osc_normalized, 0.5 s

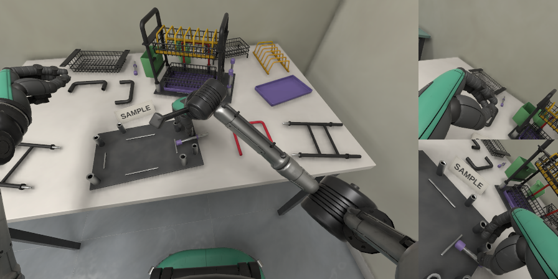R 506 49 85, 4 2 -100, 88 46 5, 23, tips 15 28 125, 23 66 125, 6 66 125, -10 40 66, -21 39 60. L 505 298 269, 82 -43 -38, -52 -83 -18, 0, tips 16 -45 121, 24 -54 125, 6 -52 124, -9 -40 58, -21 -37 54. Base. Head -3 45. Camera 144 -4 504, 60 -4 -80, -5 -100 1

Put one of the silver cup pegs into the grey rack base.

[-0.005, 0.026, -0.246, 0.002, 0.029, -0.012, 0.53, 0.000, 0.000, 0.000, 0.000, 0.000, 0.000, 0.000, 0.000, 0.000, 0.000, 0.000, 0.000, 0.000, 0.000, 0.000, 0.000, 0.000, 0.000, 0.000, 0.000, 0.000, 1.00, 0.000, 0.000, 0.000, 0.000, 0.000, 0.000, 0.000, 0.000, 0.000, 0.000, 0.000, 0.000, 0.000, 0.000, 0.000, 0.000, 0.000, 0.000, 0.000, 0.000]
